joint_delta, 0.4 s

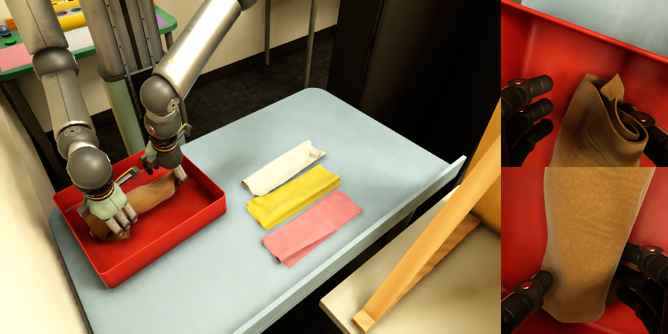R joints -4 1 9 92 -6 -106 -21, 365 -294 42, -30 0 -95, 91 31 -29, 57, tips 0 -38 144, 23 37 147, 0 37 147, -23 38 146. L joints 60 -15 -113 56 -68 2 2, 322 -123 50, -32 0 -95, 90 31 -31, 58, tips 0 38 145, 23 -37 147, 0 -37 147, -23 -37 147. Torso joints 919. Base. Camera 984 -319 714, -58 41 -70, 60 80 -2

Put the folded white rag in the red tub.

R491498504514499510497523t500487500i500512499m500513500r500512500 L502504500513503486509521t500512500i500487500m500488500r500488500 B500500500
